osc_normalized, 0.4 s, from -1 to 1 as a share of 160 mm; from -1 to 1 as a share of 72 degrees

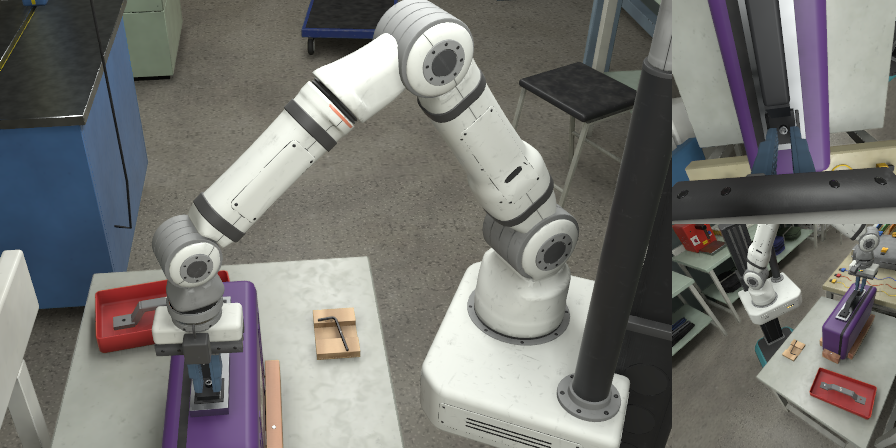R 405 397 974, 0 0 -100, -90 -43 0, 14. Base. Camera -68 1035 1793, 32 -74 -59, -92 -39 -2

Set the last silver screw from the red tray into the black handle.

[0.146, -0.210, 0.224, -0.001, 0.001, -0.041, 0.70, 0.000, 0.000, 0.000]
